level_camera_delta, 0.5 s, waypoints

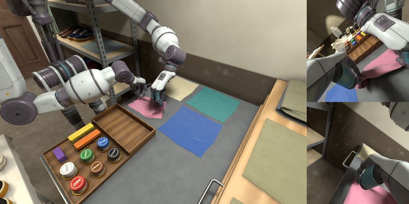R -104 569 748, 0 100 0, 67 1 74, 0, tips 23 66 148, 30 81 153, 6 65 152. L 32 522 632, 9 99 -9, 67 0 75, 0, tips 24 -56 152, 30 -76 153, 6 -61 155. Base. Camera 606, -1 64 77, 100 2 0

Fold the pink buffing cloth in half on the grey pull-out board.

R500500500t500505497i500494498m500499499 L517529504504500504501t500481492i499510497m500509495 B500500500
